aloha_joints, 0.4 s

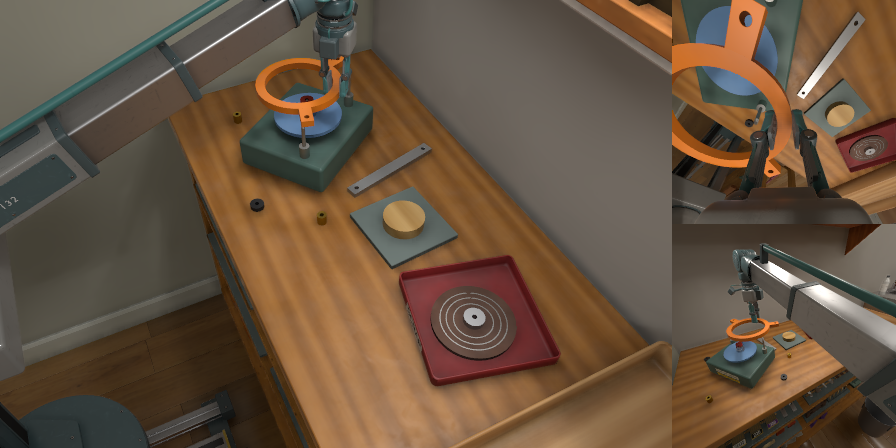R joints -7 105 181 181 0 -105 -40, 836 102 231, 0 -1 -100, 74 -67 1, 20. Torso joints 614. Base. Camera 419 -774 916, 28 60 -75, 90 -44 -1
[-0.131, 1.836, 0.181, 0.181, -0.006, -1.834, -0.701, 0.20, 0.614, 0.000, 0.000, 0.000]

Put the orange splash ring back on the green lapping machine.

[-0.176, 1.782, 0.191, 0.191, 0.000, -1.777, -0.449, 0.00, 0.614, 0.000, 0.000, 0.000]
